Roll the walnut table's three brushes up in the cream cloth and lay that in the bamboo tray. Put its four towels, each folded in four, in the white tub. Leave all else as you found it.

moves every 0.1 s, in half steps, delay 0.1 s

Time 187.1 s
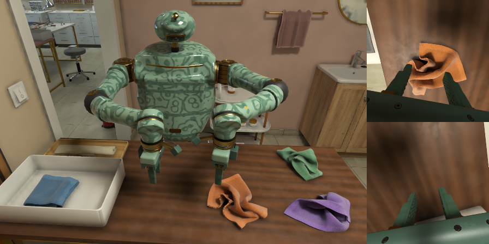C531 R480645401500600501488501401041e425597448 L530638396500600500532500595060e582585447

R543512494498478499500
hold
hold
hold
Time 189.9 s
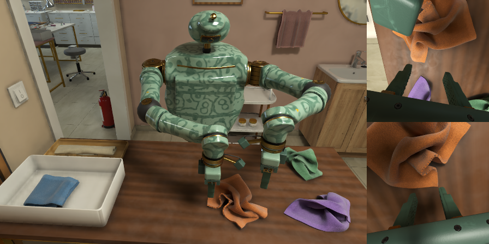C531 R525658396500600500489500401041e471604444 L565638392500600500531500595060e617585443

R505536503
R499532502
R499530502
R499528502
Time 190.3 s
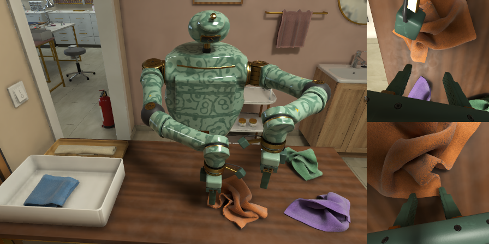C531 R525665396500600500487500401041e472608445 L565638392500600500531500595060e617585443

R500524500
R500516500
R499506502500500500497
hold
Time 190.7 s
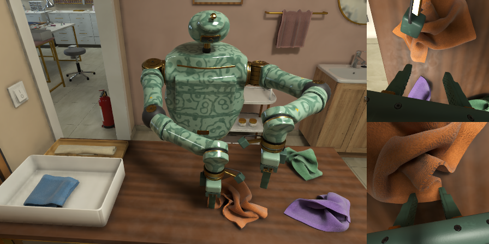C531 R525668396500600500487500401038e473610446 L565638392500600500531500595060e617585443

hold
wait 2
R501502503500500500494
hold
R500502504500500500493
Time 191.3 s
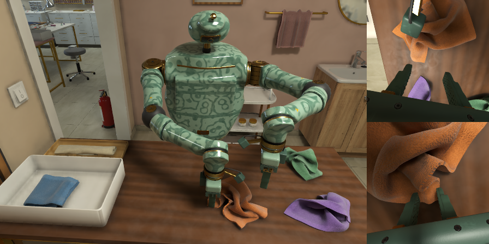C531 R525668396500600500487500401033e472610446 L565638392500600500531500595060e617585443

hold
R500504504500500500494
R499502506
R499502506500500500493
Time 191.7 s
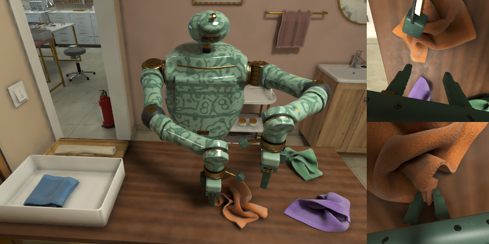C531 R525668397500600500487500401020e472610446 L565638392500600500531500595060e617585443

R500502504
R500502504500500500495
R501502507
R501502507502500501497
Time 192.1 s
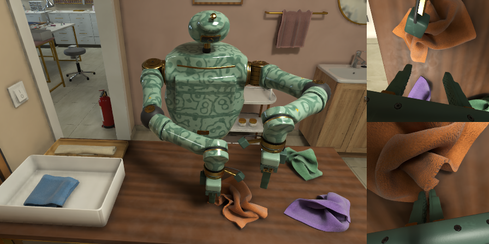C531 R525668397500600499487499401007e471610446 L565638392500600500531500595060e617585443

hold
hold
hold
R501502503500500500497
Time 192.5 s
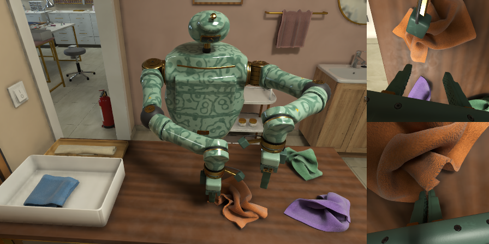C531 R525668398500600500487500401004e471610446 L565638392500600500531500595060e617585443

hold
hold
R496492503
R495484502
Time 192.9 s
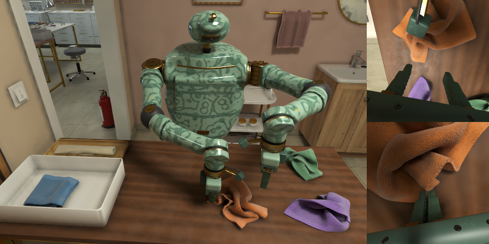C531 R525668398500600500487500401004e471610446 L565638392500600500531500595060e617585443

R494478499
R491474500
R476476499500504500500
R458480495500510500500
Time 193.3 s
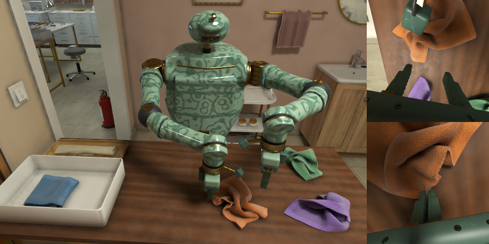C531 R522663398500600500486500401004e467608445 L565638392500600500531500595060e617585443

R449484495500512500500
R448484497500512500500
R449484495500512500500
R449484495500512500500
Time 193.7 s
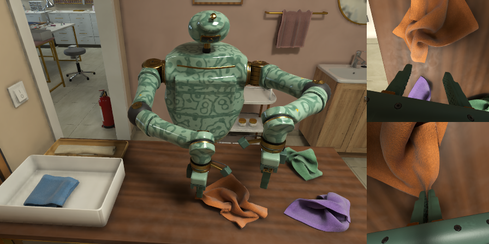C531 R511660396500600500477500403004e458606445 L565638392500600500531500595060e617585443

R445492499500512500500
R441498502500514500500
R438502503502514501500
R439502501502512501500
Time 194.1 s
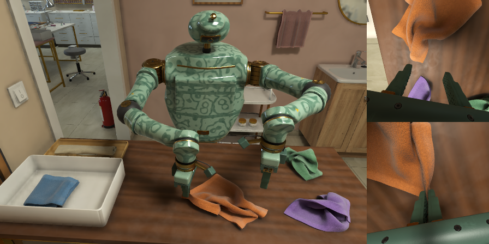C531 R501659396500600500469500405004e450606446 L565638392500600500531500595060e617585443

R439502501500512500500
R438502503500512500500
R440502504500512500500
R445502504499512502500
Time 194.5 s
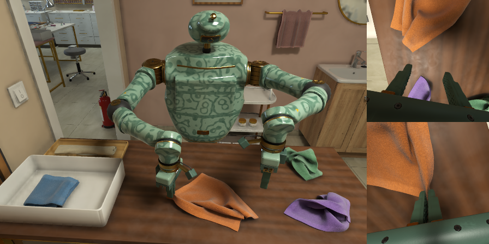C531 R486660396500600500460500408004e437606450 L565638392500600500531500595060e617585443

R463500502
hold
hold
hold
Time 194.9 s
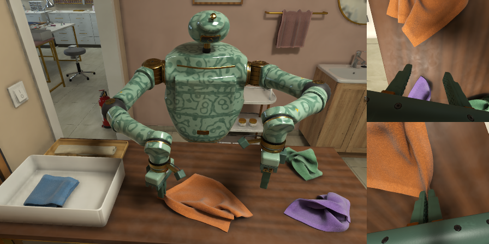C531 R481660396500600500458499409004e434606451 L565638392500600500531500595060e617585443

hold
R496492518500504500500 L472508497500508500500
R492484534500508500500 L445516495500514500500
R489482539501508498500 L430518492500518500500
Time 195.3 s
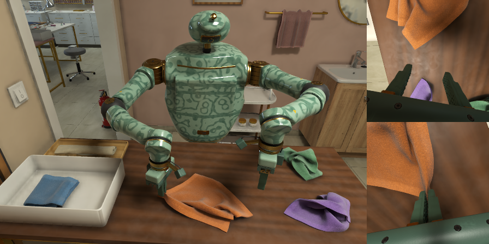C531 R481658399499600499455499411004e431605453 L559640391500600500536500593060e612586441

R491482540503508499500 L430518492500518500500
R491480540502508501500 L433520491498516499500
R491480540500508500500 L435518492497516501500
R491482540500506500500 L432518493499518502500
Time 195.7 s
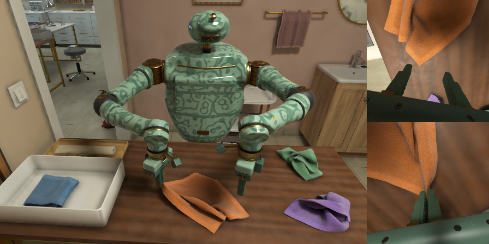C531 R479655407500600499451499413004e424602456 L545644389500600500548500588060e599590437

R493482537502506501500 L436516493499516502500
R496488522 L460510496498510499500
R498496508 L487504498
hold
